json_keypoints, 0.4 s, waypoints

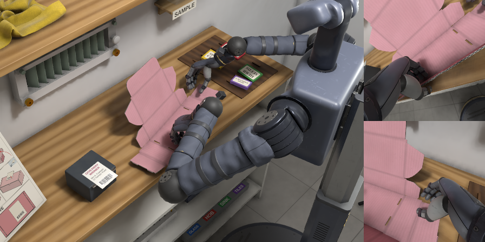R 512 -180 904, -5 53 -85, 100 0 -5, 30, tips 15 24 125, 21 70 125, 4 69 126, -13 70 122, -27 72 109. L 411 55 888, -12 0 -99, -99 2 12, 26, tips 15 -26 125, 21 -67 125, 4 -67 125, -12 -68 121, -28 -70 110. Base. Camera -165 1223 2268, 33 -63 -70, -87 -50 5
{"right": {"points": [517.1, -243.9, 1005.7, 486.5, -180.2, 905.5, 536.7, -180.1, 902.8], "thumb": [14.6, 24.0, 124.6], "index": [20.8, 69.5, 125.4], "middle": [4.2, 69.0, 125.6], "ring": [-12.6, 69.9, 121.5], "little": [-27.3, 72.3, 109.2]}, "left": {"points": [424.9, 54.6, 1007.1, 388.2, 55.6, 890.6, 433.7, 54.6, 885.3], "thumb": [15.2, -26.3, 124.6], "index": [20.8, -67.1, 125.3], "middle": [3.5, -67.1, 124.8], "ring": [-12.0, -67.6, 121.4], "little": [-27.8, -69.8, 109.6]}, "base": [0.0, 0.0, 0.000]}

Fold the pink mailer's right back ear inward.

{"right": {"points": [517.2, -243.8, 1005.6, 486.5, -180.1, 905.4, 536.8, -180.1, 902.7], "thumb": [14.5, 24.1, 124.6], "index": [20.8, 70.1, 125.3], "ring": [-12.6, 69.9, 121.6], "little": [-27.2, 72.5, 109.2]}, "left": {"points": [422.7, 55.3, 991.2, 388.0, 55.0, 874.0, 433.5, 55.3, 869.5], "thumb": [15.3, -26.4, 124.7], "index": [20.9, -67.1, 125.2], "middle": [3.6, -66.5, 124.9], "ring": [-12.0, -67.8, 121.5], "little": [-27.9, -70.0, 109.6]}, "base": [0.1, 0.0, 0.000]}
